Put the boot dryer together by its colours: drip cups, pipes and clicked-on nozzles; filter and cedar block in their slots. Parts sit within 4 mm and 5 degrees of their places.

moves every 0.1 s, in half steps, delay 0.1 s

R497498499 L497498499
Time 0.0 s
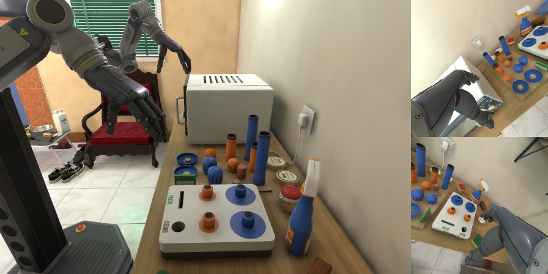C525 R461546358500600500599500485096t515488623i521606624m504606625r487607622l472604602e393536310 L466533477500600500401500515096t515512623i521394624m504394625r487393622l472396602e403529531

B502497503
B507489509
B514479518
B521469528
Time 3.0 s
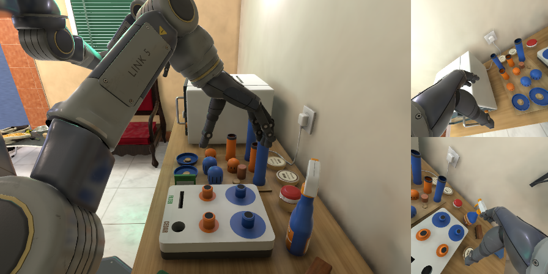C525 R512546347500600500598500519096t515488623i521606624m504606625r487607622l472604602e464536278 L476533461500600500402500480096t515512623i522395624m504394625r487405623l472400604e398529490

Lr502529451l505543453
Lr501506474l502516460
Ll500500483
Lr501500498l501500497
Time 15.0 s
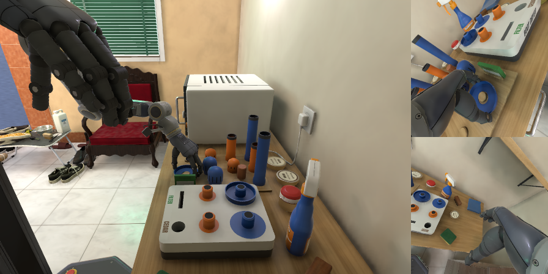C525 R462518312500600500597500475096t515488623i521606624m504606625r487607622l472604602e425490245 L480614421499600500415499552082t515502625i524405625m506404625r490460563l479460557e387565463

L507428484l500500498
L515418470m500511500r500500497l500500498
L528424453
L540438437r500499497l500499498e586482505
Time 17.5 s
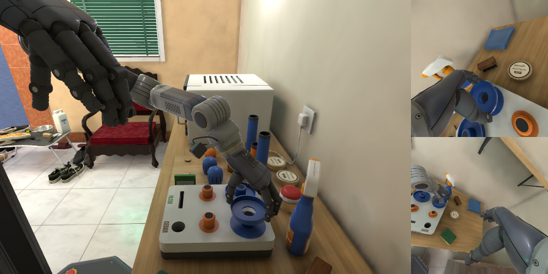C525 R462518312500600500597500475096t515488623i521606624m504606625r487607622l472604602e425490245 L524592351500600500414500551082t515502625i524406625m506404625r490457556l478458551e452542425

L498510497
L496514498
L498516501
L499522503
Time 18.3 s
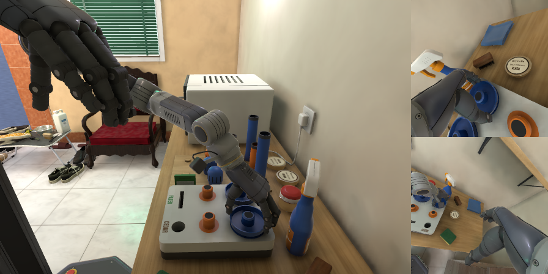C525 R462518312500600500597500475096t515488623i521606624m504606625r487607622l472604602e425490245 L524602350500600501414500551082t515502625i524406625m506404625r490457556l478458551e450545423

L498502501
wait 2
L498500501t501482501i499510501m500508500
L498498501t500494501i500503500m500503500
Lt500501500i500499500m500499500
L498496501t500502500i500498500m500498500
L497486502t500503500i500497500m500497500
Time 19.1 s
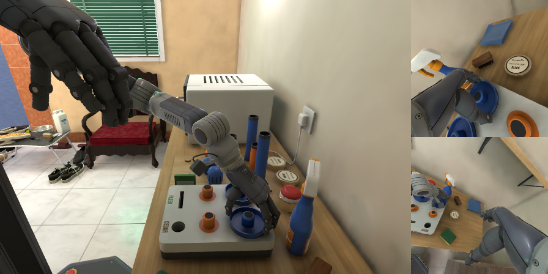C525 R462518312500600501597500475096t515488623i521606624m504606625r487607622l472604602e425490245 L524602350500600501414499551085t514504624i524405625m506403625r490457556l478458551e450545422

L498478504t500503500i500496500m500496500
L499476503t500506499i500492499m500492500r500502504l500502504
L498478501i500493499r500501504l500501503
L497486499r500502507l501502506
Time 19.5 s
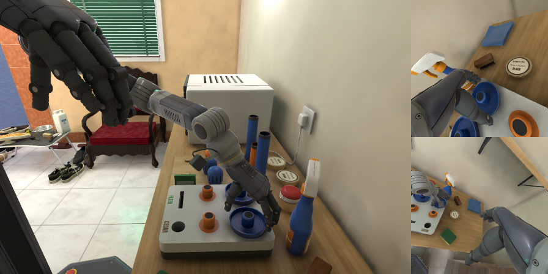C525 R462518312500600500597500475096t515488623i521606624m504606625r487607622l472604602e425490245 L524598350500600501414500551094t514508624i524400625m506399626r490457556l478459551e451544423

Lt501501500r500500504
Lr500500504l500500503
Lr500500502l500500502
Lr500500502l500500502
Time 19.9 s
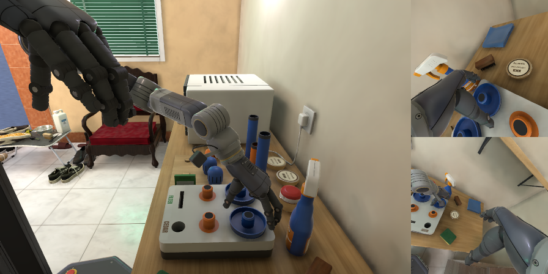C525 R462518312500600500597500475096t515488623i521606624m504606625r487607622l472604602e425490245 L524597350500600501414500551096t515511623i524395624m506394625r490459563l478460557e451544424

hold
Lr500500501
L497498502r500501501l501500501
hold
Lr500501501
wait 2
L500472516t500492501i500512501m500508500e507488517
L504446535500498500500t500488501i500516501m500512500e509480532
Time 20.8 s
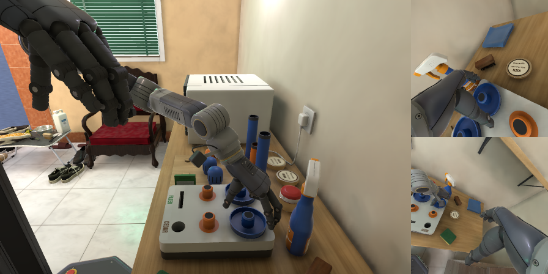C525 R462518312500600500597500475096t515488623i521606624m504606625r487607622l472604602e425490245 L524597350500600501414500551096t515511623i524395624m506394625r490460566l479461560e451544424

L509434555500494500500t500488501i500514501m500511500
L511434570500494500500t500489500i500512500m500512500
L512436581500494500500t500489500i500505500m500512500
L514440584500494500500t500495500i500504500
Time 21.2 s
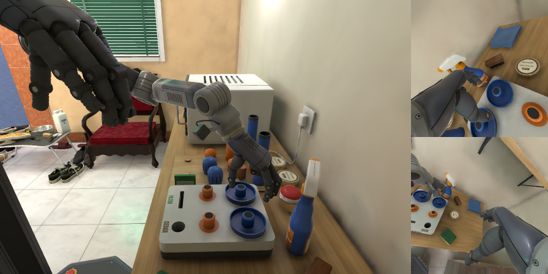C525 R462518312500600500597500475096t515488623i521606624m504606625r487607622l472604602e425490245 L526584361500600501413500549073t515498625i524412626m506407625r490460566l479461560e452541433

L513446587500494500500t500496500i500502500
L513448587500492500500m500501500e495480547
L514452589500492500500t500491500i499505500m500503500r500500498l500500499e494476545
L514456591500492500500t500499500i500501500m500502500r499500500l500501500e492480542
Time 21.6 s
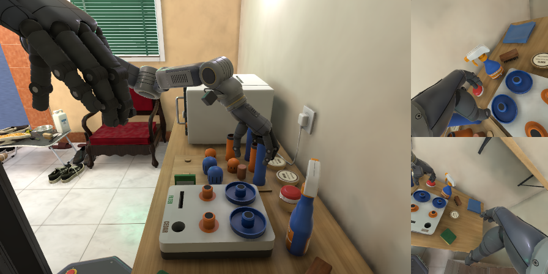C525 R462518312500600501597500475096t515488623i521606624m504606625r487607622l472604602e425490245 L531571382501600501410500543059t515491625i524417625m506416625r490460566l479461560e450536446

L516462595498492501500t500491499i499505500m500505499r500500499l500500499e490484538
L517468597498492501500t500502500i500498500m500499500r500500501l500500501e489486537
L517474597500492500500e489486532
L516482599500492500500e488488530
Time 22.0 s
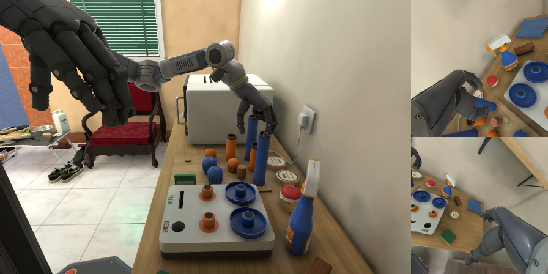C525 R462518312500600501597500475096t515488623i521606624m504606625r487607622l472604602e425490245 L534563400500600500408500538049t515485624i523420626m506420625r490460565l479461559e448534453

L516490599500494500500
L517496601500494500500
L517502601500492500500
L516506599502492499500
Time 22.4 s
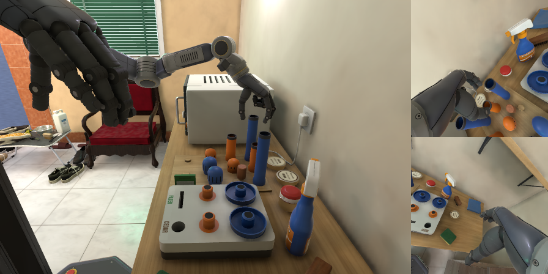C525 R462518312500600500597500475096t515488623i521606624m504606625r487607622l472604602e425490245 L539561425500600500406500533056t515488625i524417626m506417625r490460566l479461560e445531460

L516510595502494499500
L515512590500496500500
L510514573500496500500e501486506
L506514550e500488504
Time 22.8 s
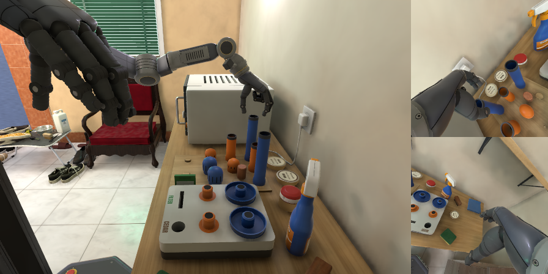C525 R462518312500600500597500475096t515488623i521606624m504606625r487607622l472604602e425490245 L543563443500600500404500529056t515489625i524417626m506417625r490460566l479461560e444530462

L502506527
hold
L497498499
hold
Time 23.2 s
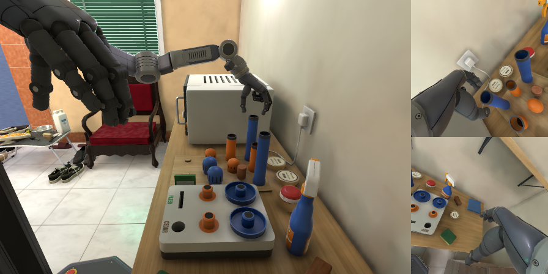C525 R462518312500600500597500475096t515488623i521606624m504606625r487607622l472604602e425490245 L544565450500600500404500528056t515489625i524417626m506417625r490460566l479461560e444528462

hold
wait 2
L499498498
hold
hold
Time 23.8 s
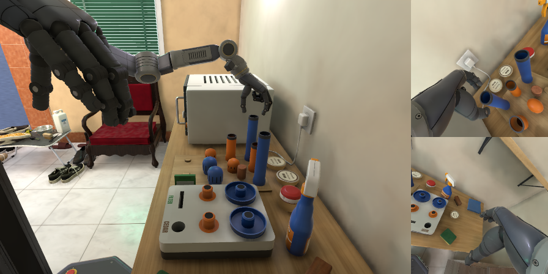C525 R462518312500600500597500475096t515488623i521606624m504606625r487607622l472604602e425490245 L545565450500600500404500528056t515489625i524417626m506417625r490460566l479461560e444528462

hold
L497526499t500492500i500508500m500509500
L499550498t500488500i500512500m500512500
L499548498i500512500m500512500
L497530499t500489500i500513500m500513500
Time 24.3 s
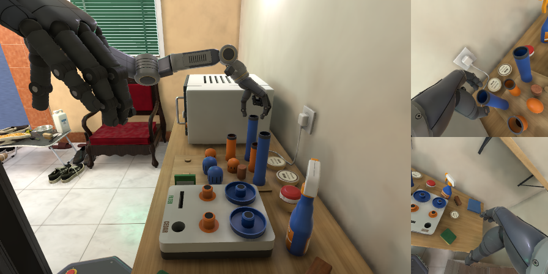C525 R462518312500600500597500475096t515488623i521606624m504606625r487607622l472604602e425490245 L545572449500600500404500528039t515481625i524426626m506426626r490460566l479461560e444532461

L497514502t500489500i500513500m500513500
Lt500497499i500503500m500502499
Lt501485496i499503498m500504497r500500498l500500498
L497500502t502474492i498507497m500508495r500500497
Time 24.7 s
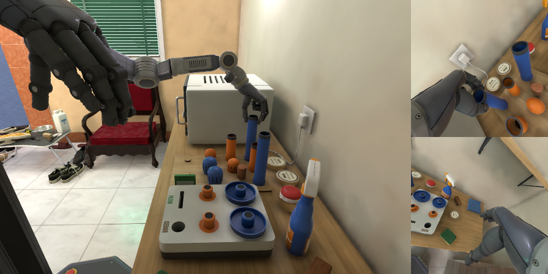C525 R462518312500600500597500475096t515488623i521606624m504606625r487607622l472604602e425490245 L545575449500600500404500528032t515479626i524433626m506432626r490460566l479461560e443532461

L498474501t502473491i498510496m500511495l501500497
L497442499t502473492i498515496m500515495r500500497l501499497
L495412496t502475492r500500497
L490396490500502500500l501500498e508454514
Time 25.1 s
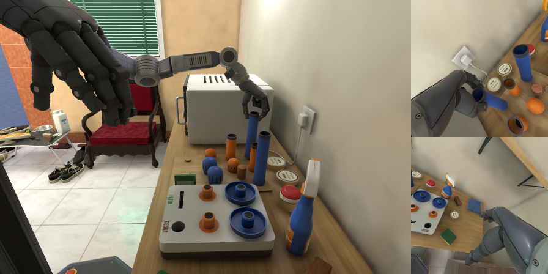C525 R462518312500600500597500475096t515488623i521606624m504606625r487607622l472604602e425490245 L545567449500600500404500528030t516476624i524431625m506431626r490460562l479460556e444528462

L479394480500504500500t502474492r500500497l500500498e505456516
L469402467500504500500e499466514
L455424450498504501500r500499497l500500498e490486515
L442450432498504501500e486504515
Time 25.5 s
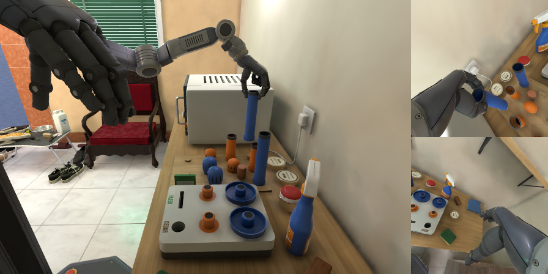C525 R462518312500600500597500475096t515488623i521606624m504606625r487607622l472604602e425490245 L541547445500600501405500530030t516476624i524432626m506431626r490460560l479460554e444522465

L434478423500504500500r500499498l500499498e482520513
L434500414500506500500e485526506
L442510409498506501500
L454512402498506501500r499499499l500499499
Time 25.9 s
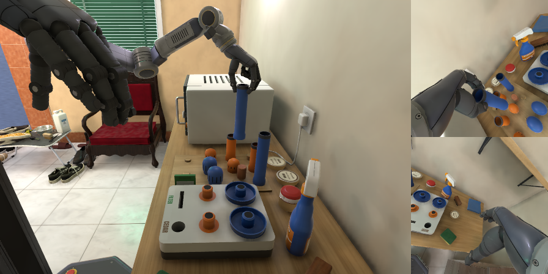C525 R462518312500600500597500475096t515488623i521606624m504606625r487607622l472604602e425490245 L526542426501600500406501534030t516476624i524432626m506431626r490459557l478459552e440527468

L470512397
L484512393501504502500
L499512390500506500500r500498499e537494453
L509512393498506501500e541488446
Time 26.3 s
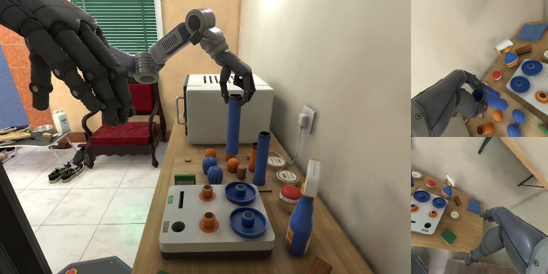C525 R462518312500600500597500475096t515488623i521606624m504606625r487607622l472604602e425490245 L520545403500600501407500537030t516476624i524432626m506431626r490458556l478458551e446528459

L512516398e539492440
L513522407500502500500e533498441
L510528429499502498500e521504456
L504530456499502498500
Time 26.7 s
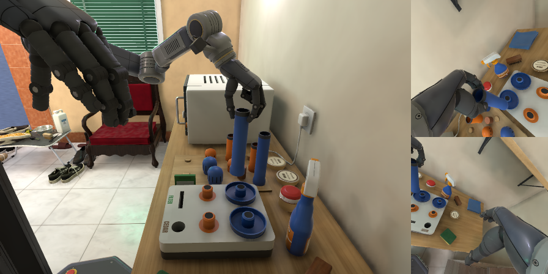C525 R462518312500600500597500475096t515488623i521606624m504606625r487607622l472604602e425490245 L523549382499600500408499540030t516476624i524432626m506431626r490457556l478458551e453527447

L501520481
L498506497
hold
hold
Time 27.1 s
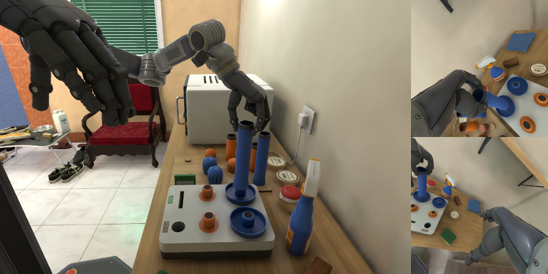C525 R462518312500600500597500475096t515488623i521606624m504606625r487607622l472604602e425490245 L524553377500600500408500540030t516476624i524432626m506431626r490457556l478458551e453528446

hold
hold
hold
L498498504
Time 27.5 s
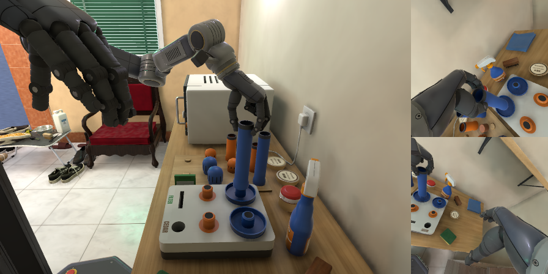C525 R462518312500600500597500475096t515488623i521606624m504606625r487607622l472604602e425490245 L524553377500600500408500540030t516476624i524432626m506431626r490457556l478458551e453528446

hold
hold
hold
L497502502
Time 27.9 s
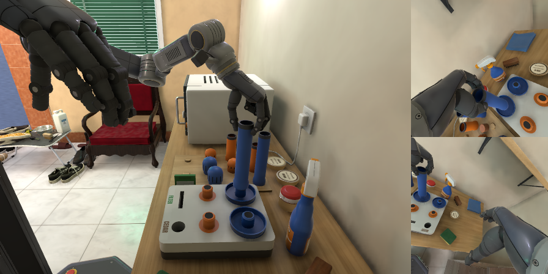C525 R462518312500600500597500475096t515488623i521606624m504606625r487607622l472604602e425490245 L524553378500600500408500540030t516476624i524432626m506431626r490457556l478458551e453528446

L498508504501500497500
L498512504
L498516504
L497522502
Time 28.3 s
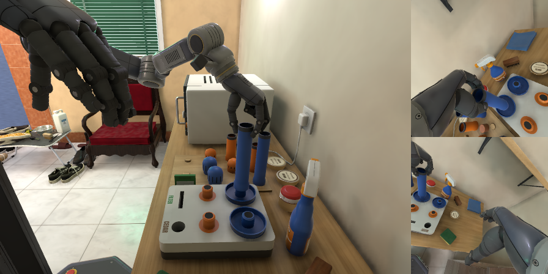C525 R462518312500600500597500475096t515488623i521606624m504606625r487607622l472604602e425490245 L524556378501600500408501540030t516476624i524432626m506431626r490457556l478458551e452530446

L498524501
L498522501
L497520502
L497512502
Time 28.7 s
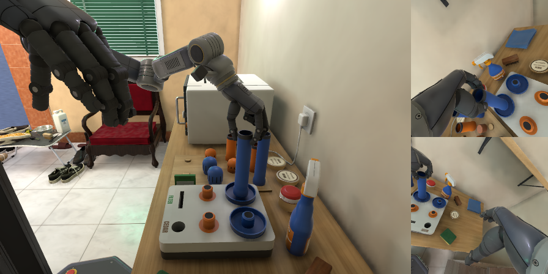C525 R462518312500600500597500475096t515488623i521606624m504606625r487607622l472604602e425490245 L524560378501600500408501540030t516476624i524432626m506431626r490457556l478458551e451533446

Lt503474492
hold
hold
L498498501t501486497i499507498m500507497
Lt499500500i500501500m500500501
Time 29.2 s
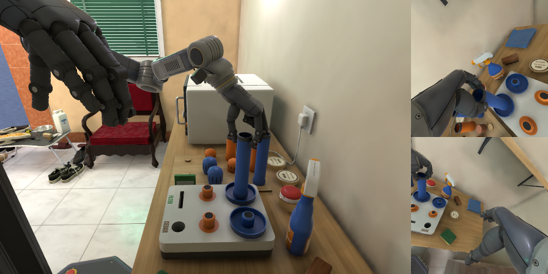C525 R462518312500600500597500475096t515488623i521606624m504606625r487607622l472604602e425490245 L524561378501600500408501540030t516476624i524432626m506431626r490457556l478458551e451534446

Lt500501500i500498500m500498500
L497496502t500502500i500497500m500497500
L497496502t500503500i500496500m500496500
L499490503t500507500i500492500m500493500r500501502l500501501
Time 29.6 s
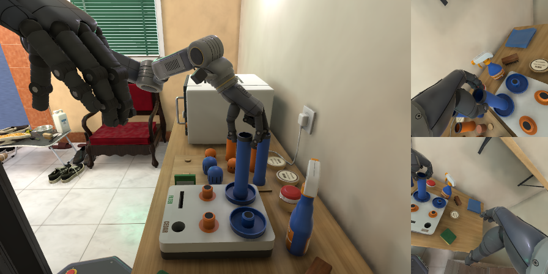C525 R462518312500600500597500475096t515488623i521606624m504606625r487607622l472604602e425490245 L524561378501600500408501540035t516479625i525429626m506428626r490457556l478458551e451533446

L502470508t500511500i499488500m500489500r500504503l500500503
L508452518m500491499r500501505l500501504
L527466547r500501503l501503504
L546494575t499501500r500499505l501502505e498484520
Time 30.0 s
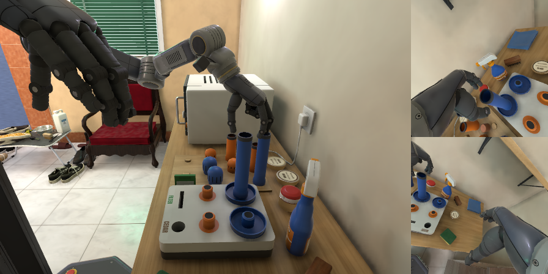C525 R462518312500600501597500475096t515488623i521606624m504606625r487607622l472604602e425490245 L527554383501600500408501540057t516489625i524417626m507417625r490459560l478460555e452530447

L556514588r500501505e496488521
L555520591498500501500
L551524584r500500502l500500502
L546528575r500500501
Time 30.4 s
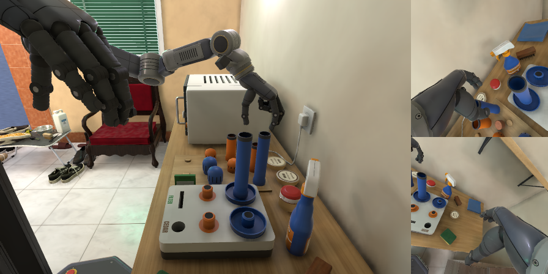C525 R462518312500600500597500475096t515488623i521606624m504606625r487607622l472604602e425490245 L538558399500600500408500540057t515489625i524417626m507417625r490460565l478461559e451528450

L532534555r500500501
L520534535
L507522517
L501506506
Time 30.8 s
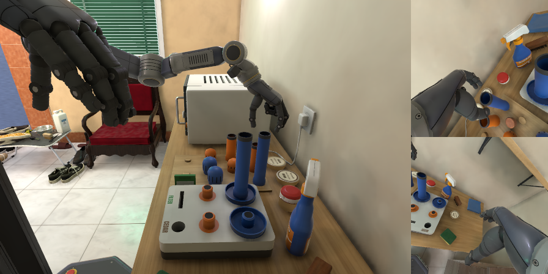C525 R462518312500600500597500475096t515488623i521606624m504606625r487607622l472604602e425490245 L546565410500600500409500541057t515489625i524417626m507417625r490460566l478461560e451529450

hold
hold
L497524499t500496500i500504500m500504500
L497548499t500489500i500512500m500512500
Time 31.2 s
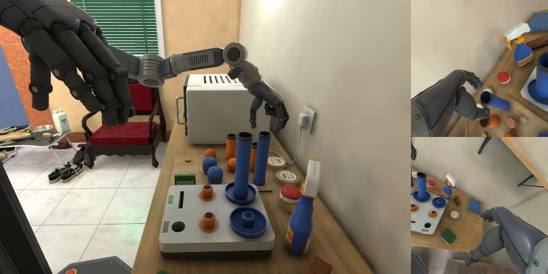C525 R462518312500600500597500475096t515488623i521606624m504606625r487607622l472604602e425490245 L546567410501600500409501540056t515489625i524417626m507418625r490460566l478461560e451530450

L498548501t500489500m500512500
L498532501t500489500i500512500m500512500
L496516500t500489500i500513500m500512500
Lt500498500m500506500
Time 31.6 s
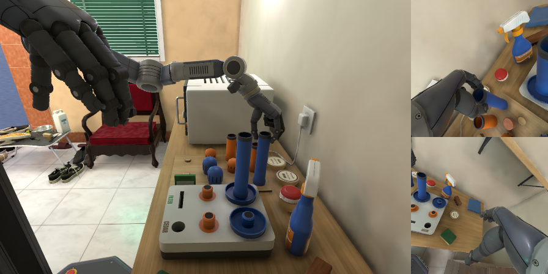C525 R462518312500600500597500475096t515488623i521606624m504606625r487607622l472604602e425490245 L546575410500600500409500540033t515478625i524430626m507430626r490460566l478461560e450534449

Lt501491497i499503498m500503498r500500499l501500499
Lt502479494i499505497m499505496r500500497l501500497
Lt503470490i498508496m499508495
L498494501t502474492m499510496r500500497
